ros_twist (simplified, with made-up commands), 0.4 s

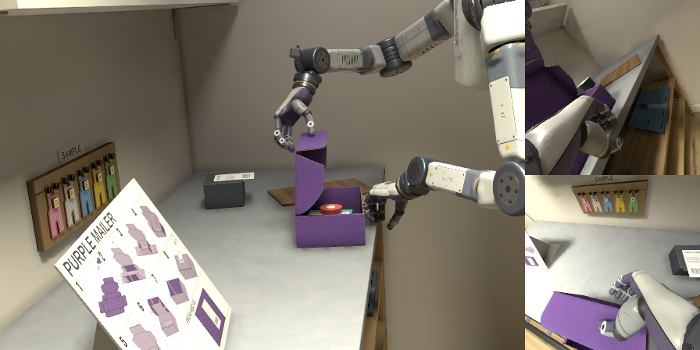R 502 -61 1025, -37 61 -70, 91 6 -42, 49, tips 16 14 124, 21 78 125, 4 78 125, -12 78 122, -27 80 110. L 302 -65 811, 23 -25 -94, -63 69 -34, 21, tips 15 -29 125, 21 -65 125, 4 -65 125, -12 -65 121, -27 -67 109. Base. Camera 248 1558 1335, 21 -95 -23, -98 -19 -8

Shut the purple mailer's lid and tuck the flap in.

right_twist: {linear: {x: -0.101, y: -0.008, z: -0.069}, angular: {x: 0.04, y: -0.70, z: 0.00}}
right_gripper: {position: 0.047}
right_thumb: {thumb_x: 0.000, thumb_y: 0.000, thumb_z: 0.000}
right_index: {index_x: 0.000, index_y: 0.000, index_z: 0.000}
right_middle: {middle_x: 0.000, middle_y: 0.000, middle_z: 0.000}
right_ring: {ring_x: 0.000, ring_y: 0.000, ring_z: 0.000}
right_little: {little_x: 0.000, little_y: 0.000, little_z: 0.000}
left_twist: {linear: {x: 0.000, y: 0.000, z: 0.000}, angular: {x: 0.00, y: 0.00, z: 0.00}}
left_gripper: {position: 0.021}
left_thumb: {thumb_x: 0.000, thumb_y: 0.000, thumb_z: 0.000}
left_index: {index_x: 0.000, index_y: 0.000, index_z: 0.000}
left_middle: {middle_x: 0.000, middle_y: 0.000, middle_z: 0.000}
left_ring: {ring_x: 0.000, ring_y: 0.000, ring_z: 0.000}
left_little: {little_x: 0.000, little_y: 0.000, little_z: 0.000}
cmd_vel: {linear: {x: 0.000, y: 0.000}, angular: {z: 0.000}}
